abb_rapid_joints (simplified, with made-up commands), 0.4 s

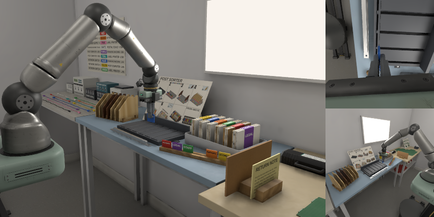R joints 4 40 18 91 -14 51 -81, 602 84 927, 0 0 -100, 99 17 0, 3. Torso joints 528. Base. Camera -142 -975 1238, 60 77 -21, 79 -61 0
MoveAbsJ [4.1,39.9,18.0,91.1,-14.4,51.2,-80.6], v10, fine, tool0;
g_MoveTo 2.7;
Set_torso [527.6];
Set_base [0.0,0.0,0.0];

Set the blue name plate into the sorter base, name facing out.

MoveAbsJ [-6.9,41.9,17.4,87.2,-14.3,53.1,-67.4], v300, fine, tool0;
g_MoveTo 0.0;
